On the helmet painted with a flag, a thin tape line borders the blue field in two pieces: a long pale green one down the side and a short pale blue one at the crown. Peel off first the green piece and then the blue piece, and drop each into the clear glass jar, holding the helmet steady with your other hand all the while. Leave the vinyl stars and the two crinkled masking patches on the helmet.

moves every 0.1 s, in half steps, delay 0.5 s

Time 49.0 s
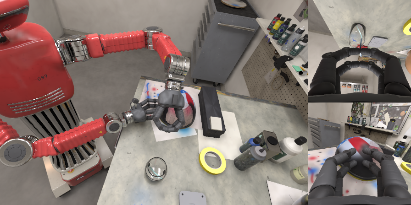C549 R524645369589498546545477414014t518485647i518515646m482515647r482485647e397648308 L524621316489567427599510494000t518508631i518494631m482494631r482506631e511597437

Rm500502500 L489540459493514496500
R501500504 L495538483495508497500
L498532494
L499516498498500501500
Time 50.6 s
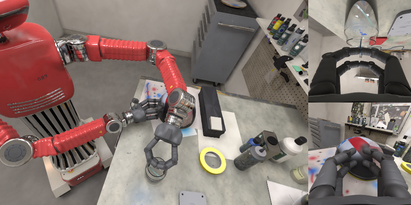C549 R524645369589498546545477414014t518485647i518515646m482515646r482485647e397648308 L518632293470558424593500463002t518510631i518492631m482491631r482509631e514603417

Lm500499500
hold
Rm500501501
hold
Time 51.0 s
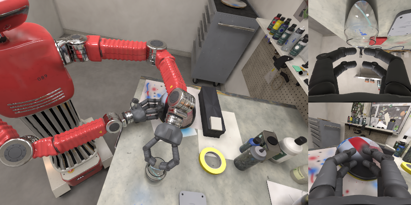C549 R524645369589498546545477414014t518485647i518515646m482515646r482485647e397648308 L518632293470558424593500463016t518516631i518485631m482485630r482515630e514603417

hold
R484488496t500496500i500504500m500505501r500497500 L499478504t500503500i500497500m500497500r500504500
R466474489t500493500i500507500m500510501r500493500 L502456506t500507500i500493500m500493500r500507500e499478502
R452464482t500493500i500507500m500508500r500493500 L503436510
R449464479m500504499 L502428514r500504500
R455474481 L505436519
R465480485 L508442521
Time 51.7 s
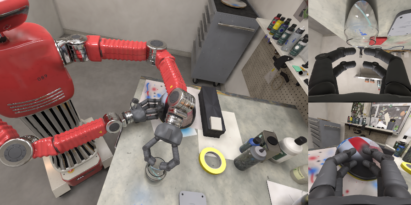C549 R523645369589498546545477414016t518484647i518516646m482516647r482484647e396649307 L518631293470558424593500463017t518517631i518484631m482483631r482516630e514602417

R479486493 L505450519
R493492498 L504460515
L503478510
hold
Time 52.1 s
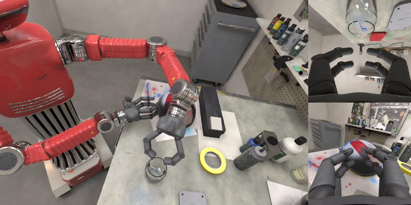C549 R513639365589498546545477414029t518477647i518522646m482523647r482478647e389653300 L519618296470558424593500464030t518523631i518477631m482477631r482522631e514597418

hold
hold
hold
hold
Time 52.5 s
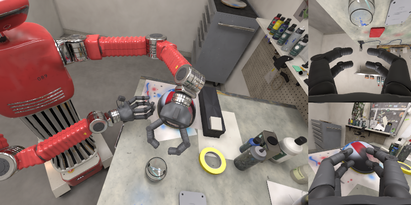C549 R511637364588498547545477414029t518477647i518523646m482523647r482477647e387653299 L520610298470558424593500464030t518523631i518477631m482477631r482523631e513595420

hold
hold
hold
hold
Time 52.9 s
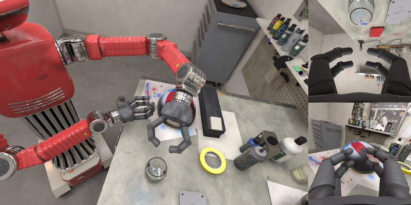C549 R511637364588498547545477414029t518477647i518523646m482523647r482477647e387653298 L520610298470558424593500463030t518523631i518477631m482477631r482523631e513595420

hold
hold
hold
hold
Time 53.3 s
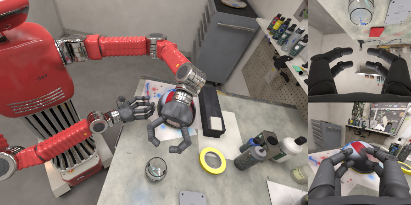C549 R511637364588498547545477414029t518477647i518523646m482523647r482477647e387653298 L520610298470558424593500463030t518523631i518477631m482477631r482523631e513595420

hold
L499496502
done
